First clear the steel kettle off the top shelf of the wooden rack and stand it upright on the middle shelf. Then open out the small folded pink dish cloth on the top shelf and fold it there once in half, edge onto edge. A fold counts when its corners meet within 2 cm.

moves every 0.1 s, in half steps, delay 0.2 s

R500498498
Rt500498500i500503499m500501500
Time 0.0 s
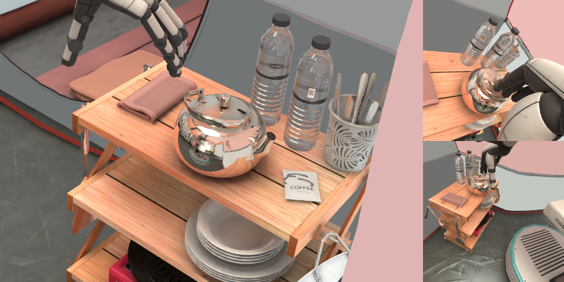C536 R476643491500600499599500514136t521485675i530648677m506649678r482650673l460647646e415515405

Rt500488495i500515492m500508495r500504498l500501499
Rt499477488i500525484m500520487r500509494l499508495
Rt500469479i500529477m500531478r500522485l498519485
Rt499475481i500523477m500528478r500530476l496530474
Rt499484485m500513486r500522481
Rt500488489i500506492m500507491
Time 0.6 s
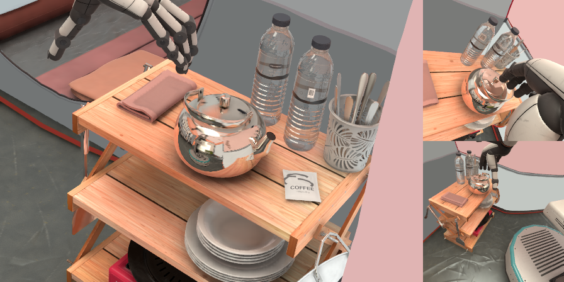C536 R477643491500600499599500514136t521460661i530678655m505679658r482671658l459663635e415515405

Rt501496494r500507493l499506493
Rm500503497r500505495l499505493
R502500496500496500500
R506502494500488502500
R514506491498476504500
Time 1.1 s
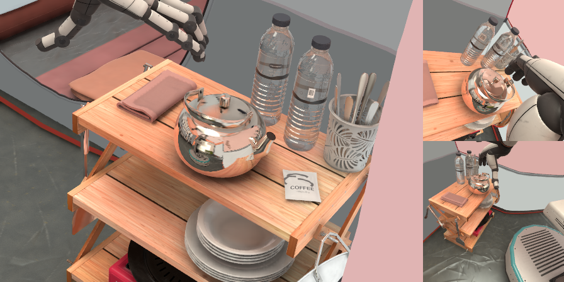C536 R477643491500600499599500516136t521447649i530684648m505685649r482686643l456679616e415515405

R521508485498466506500
R525512481500458504500
R527516479500452500500
R525518479502448496500
R525518479504446494500
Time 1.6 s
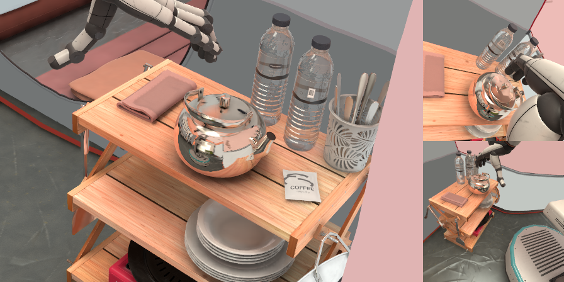C536 R482646488497600496588505548136t521447649i530684647m505685649r482686643l456680615e418514401

R521514481504456492500
R515508487504472492500
R508504490504480494500
R506504490502482494500
R504506490502482494500
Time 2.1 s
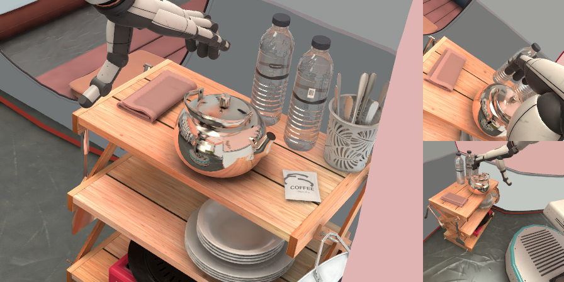C536 R487651484504600499564498577136t521447649i530684647m505685649r482686643l456680615e422514398

R508510490504480492500
R515516487507468484500
R517522483509458476500
R517526481509456470500
R513528481509458468500
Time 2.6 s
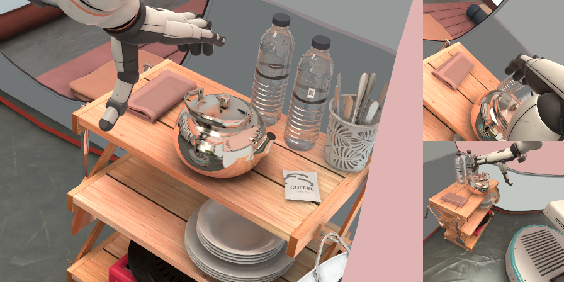C536 R491654482515599506540488591136t521447649i530684647m505685648r482686643l456680615e426515398

R511530480510462466500
R509532482510464464500
R509534484510466462500
R507536484508468458500
R505538486508470456500
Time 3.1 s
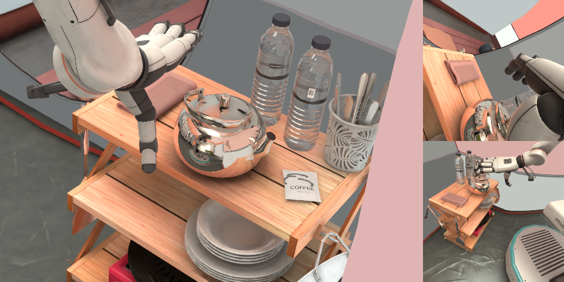C536 R495662478541587526497473596136t521447649i530684647m505685648r482686643l456680615e438520401

R505540488508472454500
R505540488506476452500
R502540490506480450500
R500542492504482450500
R500540494504484450500
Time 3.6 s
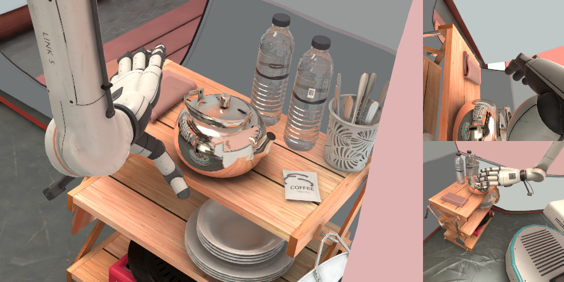C536 R498671476566560545461476589136t521447649i530684647m505685648r482686643l456680615e456535408

R498538496504486450500
R498536496504490452500
R500530496504492460500
R498524496501494470500
R498514498501496480500
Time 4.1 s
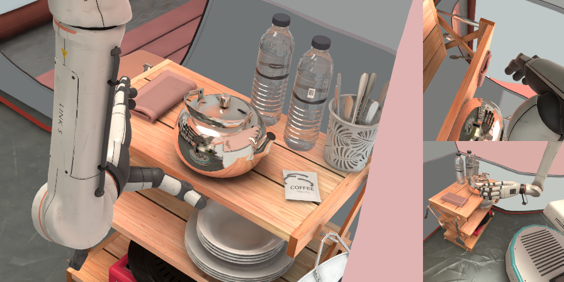C536 R499679476579526556444494582136t521447649i530684647m505685648r482686643l456680615e471556415

R500506500501498488500
hold
R498498498
hold
hold
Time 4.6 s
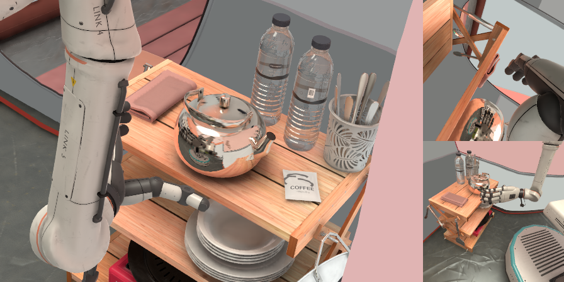C536 R499681476580518557442500581136t521447649i530684647m505685648r482686643l456680615e474562416

hold
hold
hold
R498496498
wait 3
R512498509
R525498519
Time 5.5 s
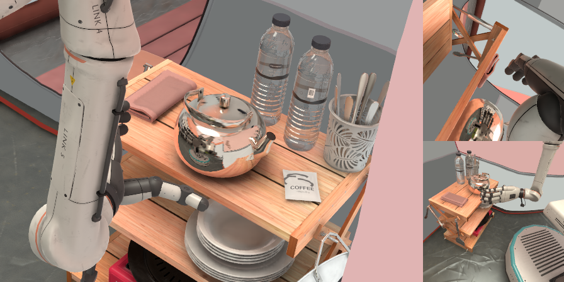C536 R499681476580518557442500581136t521447649i530684647m505685648r482686643l456680615e474561416

R539500528
R548502534
R554500539
R554500539
R552500536
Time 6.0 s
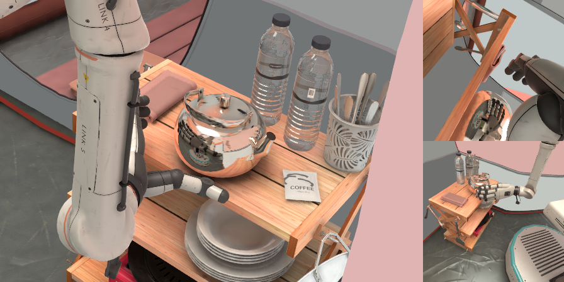C536 R510682484580517557442500581136t521447649i530684647m505685648r482686643l456680615e473562417

R546500534
R533500526
R521500515
R510498506
hold
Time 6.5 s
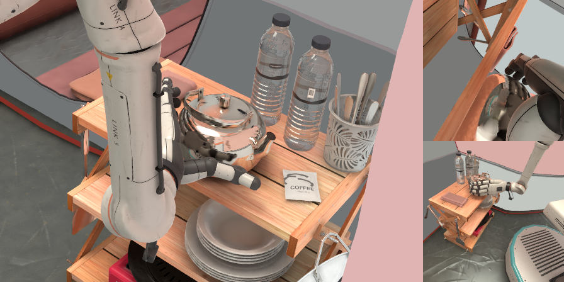C536 R521683492580518557442500581136t521447649i530684647m505685648r482686643l456680615e473564419

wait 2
Rt500506504i500495506m500494506r500494506l502496506
Rt500510509i500489512m500488512r500489512l503491512
Rt500512512i500488512m500488512r500488512l503490512
Rt500512510i500487512m500488511r500488511l503490511
Rt500510507i500487511m500488511r500487511l502490510
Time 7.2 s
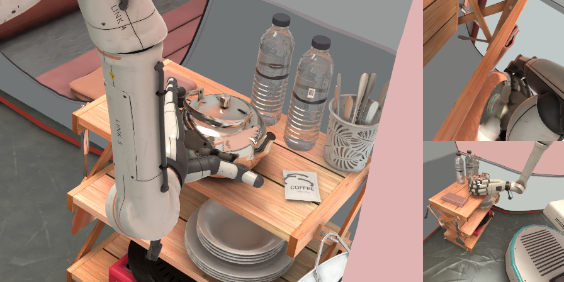C536 R522683493580518557442500581136t521454655i530678656m506677657r482679651l458674623e473564419

Rt500510506i500487510m500488510r500488510l501490509
Ri500501498m500488509r500488509l500488510
Rm500487508r500487508l500488509
Rt500502501m500491505r500487507l500489508
Rt500502501m500501498r500488504l501489507
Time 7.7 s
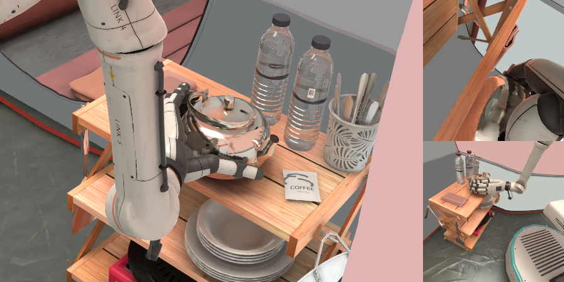C536 R521682493580518557442500581136t521469666i530665666m506660672r482660667l460657639e473564419

Rt500504503r500489502l500494504
Rt500509505r500496501l500496502
Rt500511506r500500501l500499501
Rt500508503i500496503m500497502r500512495l500510493
Rt501519503i500489505m500492502
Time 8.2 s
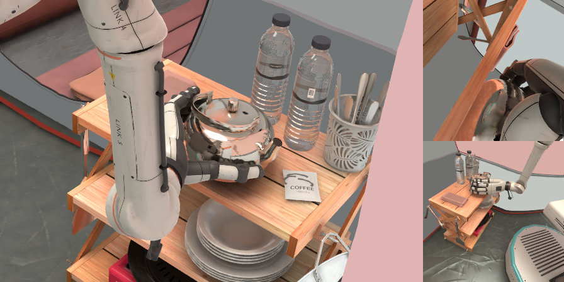C536 R522682493580518557442500581136t521474670i530670662m505660672r482647672l460645647e473564419

Rt501532504i499483507m500488503
Rt501534504i499484505m500487502r500499500
Rt500531505i500487505m501482504l500500501
Rt500529504l500499501
R498498498502500500500i500487505m501481504r500498501
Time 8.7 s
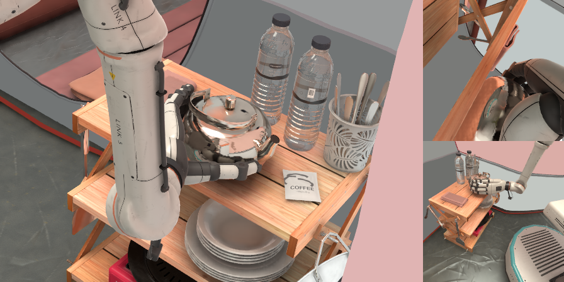C536 R522682493580518557442500581136t521486673i530661666m505660672r482657668l460655640e473564419

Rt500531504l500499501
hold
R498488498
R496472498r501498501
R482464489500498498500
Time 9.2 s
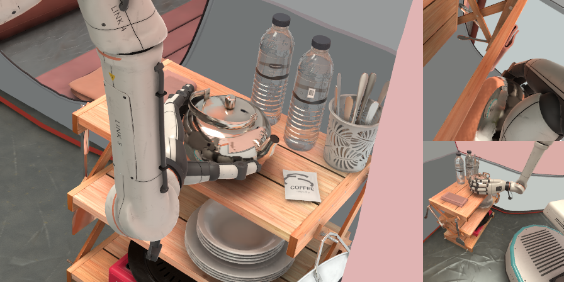C536 R521682493580518557442500581136t521486673i530661667m506660673r482655669l460654641e473564418

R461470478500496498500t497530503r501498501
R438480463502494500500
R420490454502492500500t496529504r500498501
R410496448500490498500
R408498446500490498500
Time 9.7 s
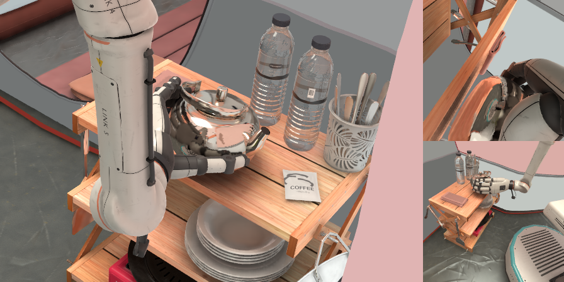C536 R511676487578518560439499579136t524487674i532661667m505659673r483653670l460654641e471557415

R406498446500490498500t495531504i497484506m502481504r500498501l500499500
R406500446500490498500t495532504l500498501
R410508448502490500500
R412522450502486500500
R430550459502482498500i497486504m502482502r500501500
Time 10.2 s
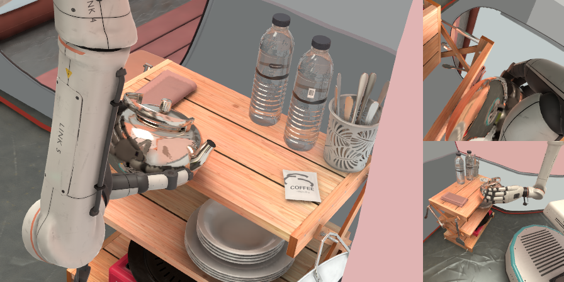C536 R485676473572518567431500573136t522485674i531660668m505658675r483651671l460652642e474558411

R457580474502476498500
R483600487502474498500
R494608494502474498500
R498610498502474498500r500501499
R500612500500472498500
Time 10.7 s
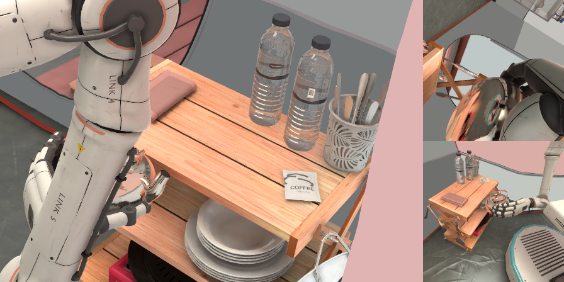C536 R472695466557514581419499558136t521485674i531660668m505658675r483652671l460652642e487583403

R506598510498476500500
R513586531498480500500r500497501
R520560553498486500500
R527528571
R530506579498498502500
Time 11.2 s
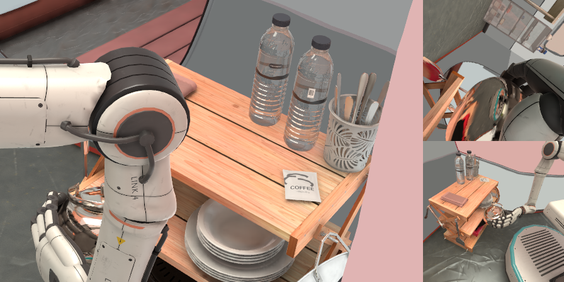C536 R472722471538511592407500538136t521485674i531660668m505658675r483651671l460652642e487608404

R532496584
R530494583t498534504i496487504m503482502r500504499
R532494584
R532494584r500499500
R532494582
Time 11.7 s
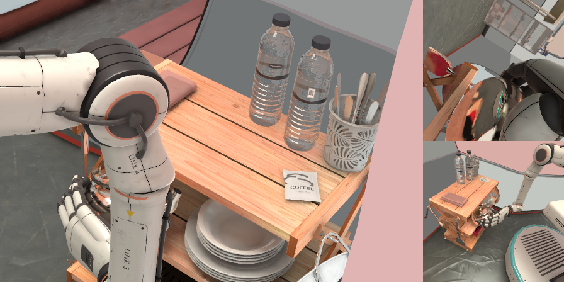C536 R480725494535512593407499536136t521485674i531660668m505658675r482652671l460652642e480609419

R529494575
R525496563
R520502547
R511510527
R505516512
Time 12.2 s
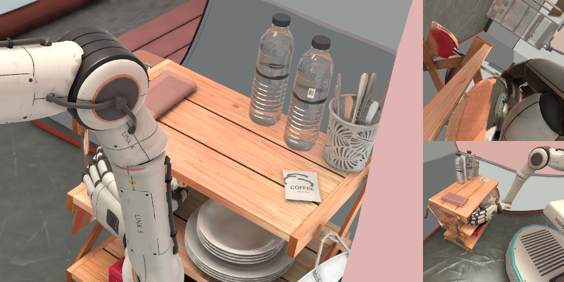C536 R488725514535512593407500536136t521486674i531660668m506658674r482651671l460652642e474613427

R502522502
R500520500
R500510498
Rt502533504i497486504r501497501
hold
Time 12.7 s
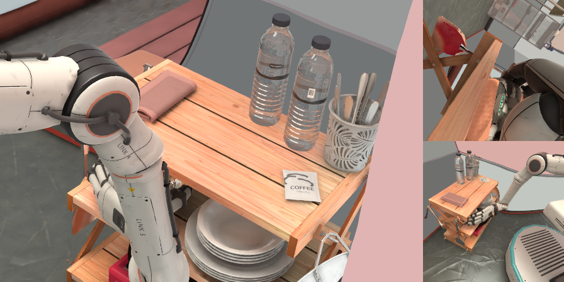C536 R489729517535511593407499536136t519486674i529660668m505659674r481652670l460652642e473619427

hold
Rt500516503i499493502m502490502r501499500
Rt499500500i501500500m500500501r500501500
R500502498t499499499i500501499m500501499r500501499l500501499
Rt499499499i500502498m500502498r500502499l500502499
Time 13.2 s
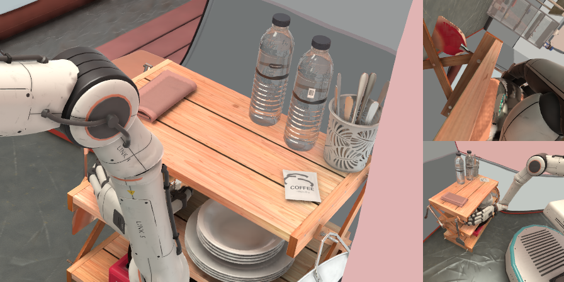C536 R489729517535511593407498536136t520485674i529660668m504659674r481652671l460652642e473619427

R500498500t499499499i500503498m500502498r500503498l500503498
Rt499499499i500503498m500503498r500503498l500503498
Rt499490495i500510492m501509493r501513492l501509492
Rt502476487i500515488m501511490r501512491l499514488
Rt502480490i501512491
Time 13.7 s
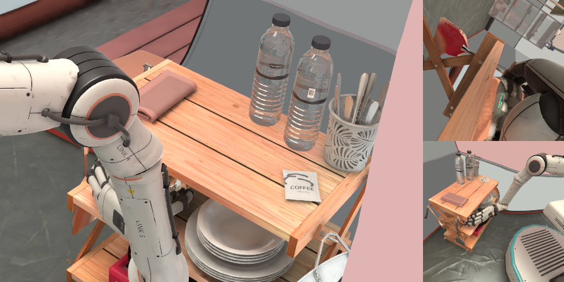C536 R489730517536512593407499536136t519482672i529664665m504662671r481656668l460655640e473618427

Rt502489494i501505497r500509494
Rt500498499i500499502
Ri500497503r500505497
Ri500496504
R500498498i500496504
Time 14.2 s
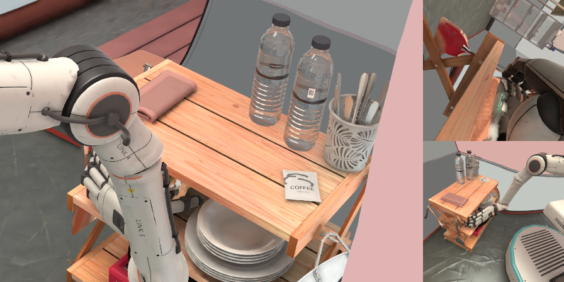C536 R489730517536512593407500536136t521460662i530676656m505673662r482672657l459668629e473618427

hold
R498498496t500500499
R494496490
R491494478
R486494461
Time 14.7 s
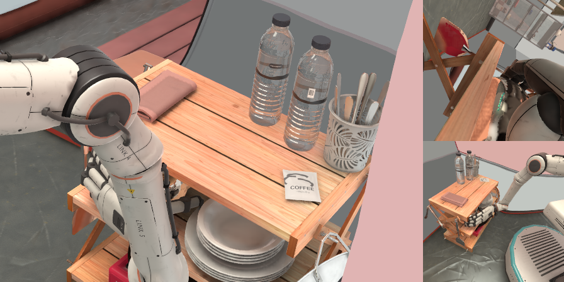C536 R489730516536512593407500536136t521460661i530672661m505673662r482673656l459668629e473618427

R479494443
R473492431
R470490421
R468492420
R473492431
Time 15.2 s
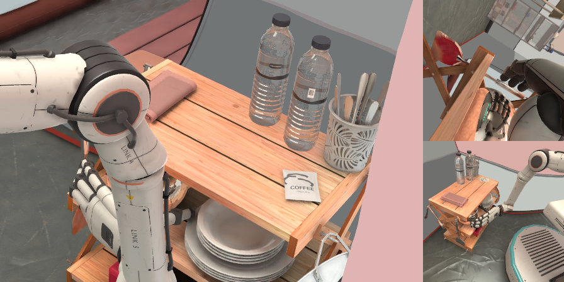C536 R484729502536512593407500536136t520460661i530672661m505673662r482673656l459668629e478613421

R478494447
R486494463
R491496480
R496498492
R498498498
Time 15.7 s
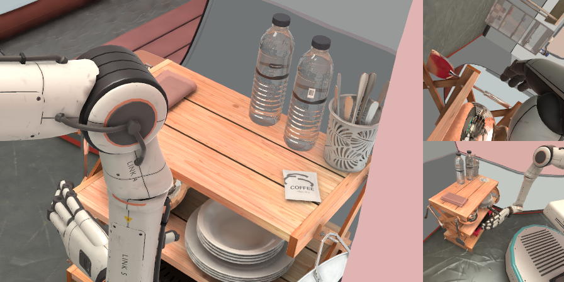C536 R478727487536512593407500536136t520460661i530672661m505673662r482673656l459668629e482611414

hold
hold
R494482496496502502500t501507503i500493505m500493505r500494505l501497503
R488464489490502504500t501511506i500488509m500488509r500489509l501491508
R483442485484502507500t501513508i500487510m500487510r500488510l501490509
R477428483479502513500t500510507i500488509m500488509r500488509l500490509
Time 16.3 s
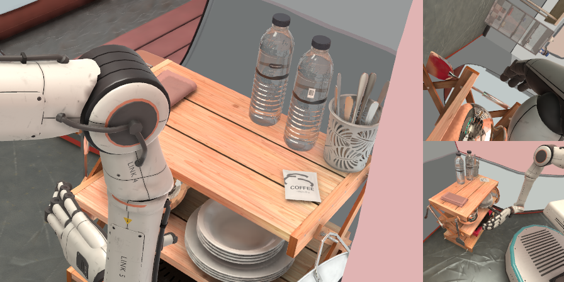C536 R477725486537515592407500537136t521464663i530668663m505669664r482670659l459667630e483605414

R473416483475502515500t500505503i500488508m500488508r500487508l500490508
R471410485473502515500t500501500i500486507m500487506r500486506l500488508
R476410493473500515500t500500499i500485504m500486503r500486503l500489507
R482416503473500517500t500505503i500488502m500487501r500488501l500490506
R489422518473502517500t500509505i500491500m500489499r500488500l500490505
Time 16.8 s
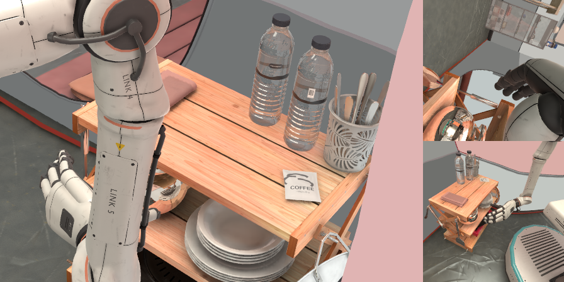C536 R470705481536539585408498540136t521475670i530648677m505649678r482649672l460647646e477569415

R495426528471504517500t500511506i500490500m500489500r500488500l501491504
R500430540471502517500t500511504i500488500m500488500r500488500l501492504
R506436548471502517500t500511502i500488500m500487500r500488500l500492503
R511444557469502519500t500509501i500489500m500488500r500488500l500492503
R515446563469502519500t500510500i500488500m500488500r500488500l500490502
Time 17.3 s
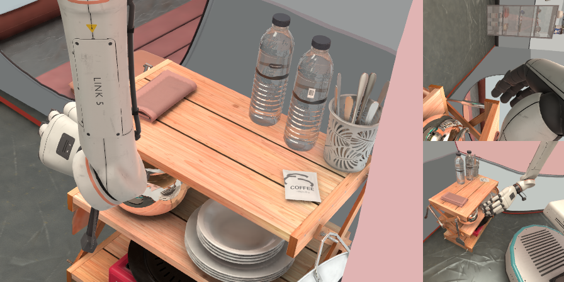C536 R468687487530566569410495543120t521488676i530629678m506630678r482630673l461634653e458541416

R519454567471502517500t500512500i500488500m500488500r500488500l500490500
R525458571471504517500t500512500i500488500m500488500r500488500
R529466575471504517500t500512500i500488500m500488500r500488500
R532476578471504517500t500512500i500488500m500488500r500488500l499495499
R534488578471504517500t500512500i500488500m500488500r500488500l500490500
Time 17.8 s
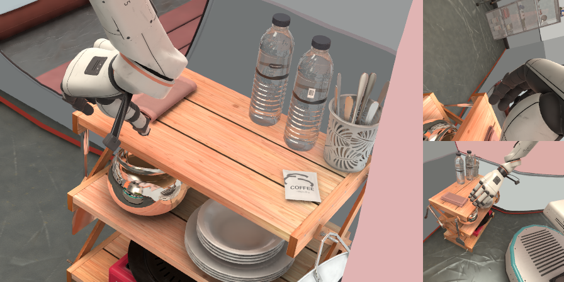C536 R473676504519587546412495547084t521505677i529610678m506611678r482611673l462616656e449537421

R537496574475504515500t500512500i500488500m500488500r500488500l500489500
R541504572479504513500t500512500i500494500m500495500r500495500l500489500
R539510566481504511500t500512500i500495500m500495500r500495500l500489500
R535514560484504509500t500512500l500496500
R532512552488504505500t500512500m500497500l500495500
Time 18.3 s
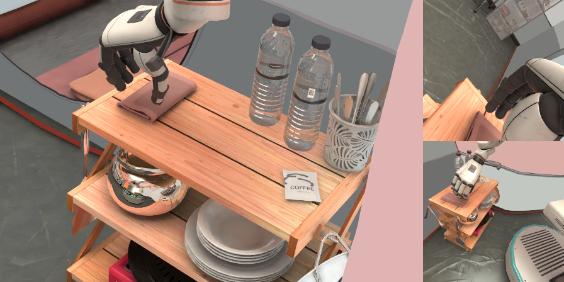C536 R483676524507597522414495550049t521524677i529594678m506595678r482595673l461603655e455557435

R528510545492502506500i500499500m500499500
R524508541492502504500t501511498i500493498m500496499
R521508533494502504500t500503500i501500500m500499500
R513502523496502502500t500506499i500498500m500499500
Rt501516496i500494498m500497498
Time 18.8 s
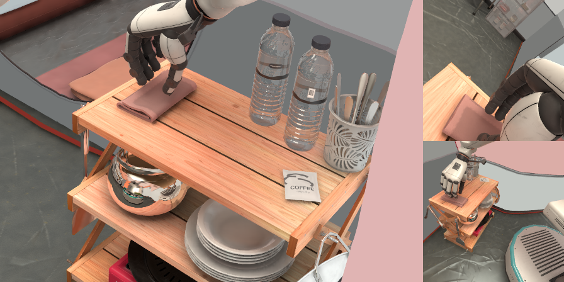C536 R490680536501600509415496552028t522540676i529589677m506591678r482593673l461596655e459583443

Rt500499500i500501500m500501500
Rt499496501
R500498498t499491503i500506502
R500504498
R500516498i500501500m500501500
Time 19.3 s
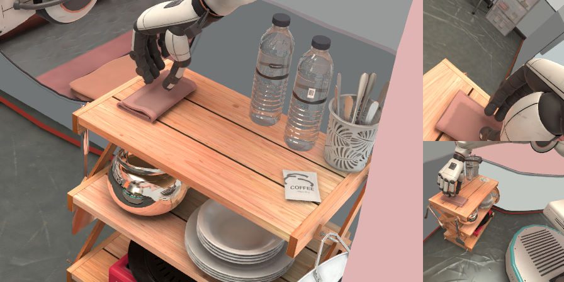C536 R491680538500600508415496553027t521542676i530590678m506591677r482593673l461596655e459587443

R502524498502502500500
R502522498
R500516498
R498516498
R498512498
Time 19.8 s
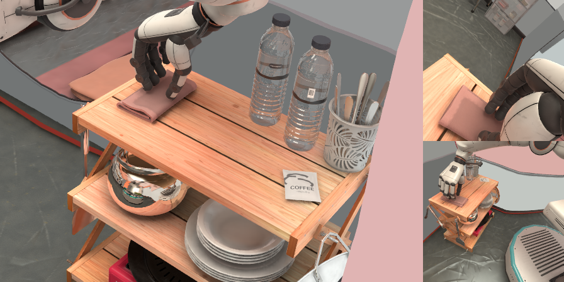C536 R492685538500600509416495554029t521541677i530592678m506592678r482593673l461596655e460590443

hold
hold
R498504498
Rm500500501
Rt501499500
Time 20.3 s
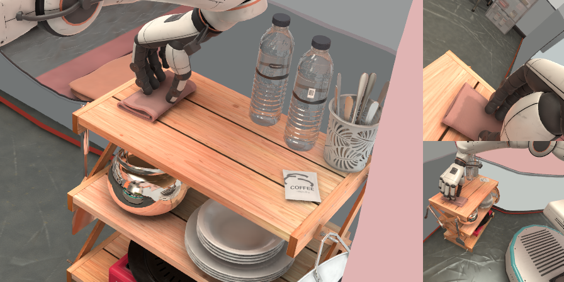C536 R492687538500600509416495554029t521541677i530591678m506592677r482593673l461596655e460591443

R494502496i500501501
R488502489500504500500
R481502481500506500500
R475502477498506500500t502499500m500501500
R475500477498506500500i500502500
